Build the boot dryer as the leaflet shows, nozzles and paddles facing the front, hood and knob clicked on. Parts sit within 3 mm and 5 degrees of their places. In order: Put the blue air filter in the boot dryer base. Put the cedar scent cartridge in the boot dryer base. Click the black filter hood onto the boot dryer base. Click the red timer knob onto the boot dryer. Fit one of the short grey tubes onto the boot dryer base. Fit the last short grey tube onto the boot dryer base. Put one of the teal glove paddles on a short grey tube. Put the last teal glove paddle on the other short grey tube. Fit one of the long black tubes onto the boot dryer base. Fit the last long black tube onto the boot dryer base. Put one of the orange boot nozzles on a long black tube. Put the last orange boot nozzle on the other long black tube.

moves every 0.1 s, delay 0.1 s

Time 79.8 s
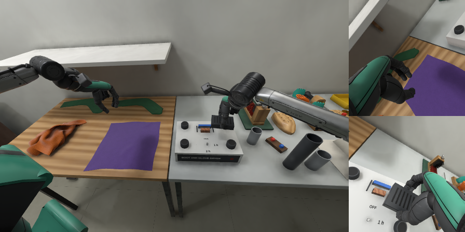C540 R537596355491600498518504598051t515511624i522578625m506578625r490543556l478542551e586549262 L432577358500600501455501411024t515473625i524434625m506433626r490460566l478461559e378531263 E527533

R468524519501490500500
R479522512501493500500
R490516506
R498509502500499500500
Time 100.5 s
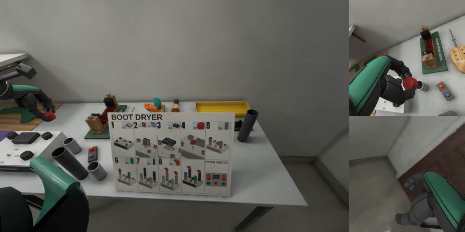C540 R632576267500600500588500547069t515505624i523588626m506588625r490540566l479539560e615535170 L379570340500600500534500406025t515474624i524434625m506433625r490457556l478458551e382566244 E527533

L445514488500498501500e503504487
L445514489500498501500e503504491
L445515489500498501500e502503495
L445517490500498500500e501502499
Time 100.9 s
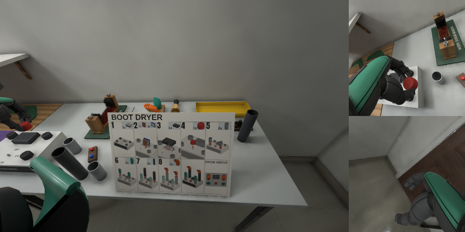C540 R632576267500600500588500547069t515505624i523588626m506588625r490540566l479539560e615535170 L352576335500600500536500407025t515474624i524434625m506433625r490457556l478458551e383567241 E527533

L445519491
L446520493501498501500
L447522494
L450527497
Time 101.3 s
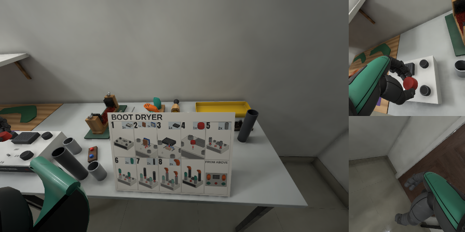C540 R632575267500600500588500547069t515505624i523588626m506588625r490540566l479539560e615535170 L333584332501600501538500408025t515474624i524434625m506433625r490457556l478458551e383566243 E527533

L454532500
L464538502t503477493i498511497r499499500e499501519
L475541502e501505516
L487534502e503507510
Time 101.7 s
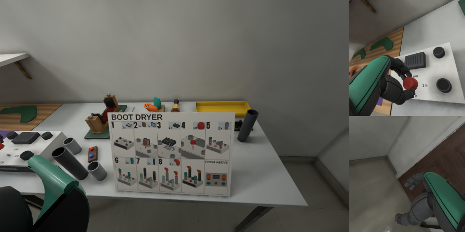C540 R632575267500600500588500547069t515505624i523588626m506588625r490540566l479539560e615535170 L317599332501600501538500408025t516474624i523434625m506434625r490457556l478458551e382565250 E527533

L496522501
L500510501
L500504500
L500500501500500500500
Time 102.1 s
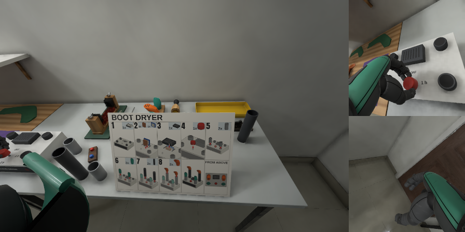C540 R632576267500600500588500547069t515505624i523588626m506588625r490540566l479539560e615535170 L316606332500600501538501408025t516474624i523434625m506434625r490457556l478458551e383567251 E527533

hold
L500499501
L497498503
L494497505t501477493
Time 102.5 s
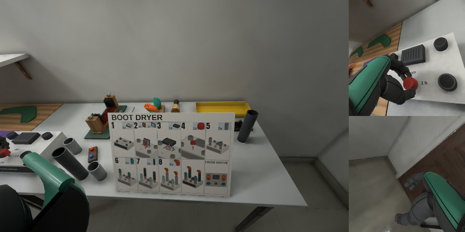C540 R632576267500600500588500547069t515505624i523588626m506588625r490540566l479539560e615535170 L315606333500600501538501408025t516474624i523434625m506434625r490457556l478458551e383567252 E527533

L493499506499500499500
L494501506
hold
hold
